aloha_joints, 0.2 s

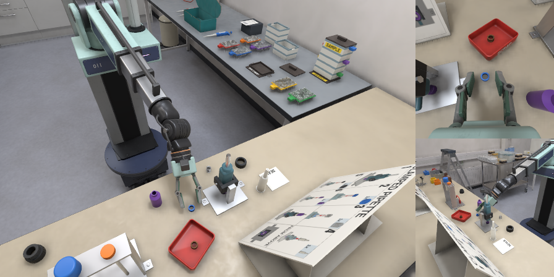R joints -7 74 86 97 -29 -30 -141, 831 33 31, 74 -16 -66, -22 -98 0, 44. Torso joints 649. Base. Camera 1156 -105 681, -59 35 -72, 49 87 3
[-0.114, 1.289, 0.086, 0.097, -0.513, -0.520, -2.461, 0.45, 0.649, 0.000, 0.000, 0.000]

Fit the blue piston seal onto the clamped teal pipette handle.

[-0.108, 1.280, 0.092, 0.103, -0.514, -0.509, -2.461, 0.45, 0.649, 0.000, 0.000, 0.000]
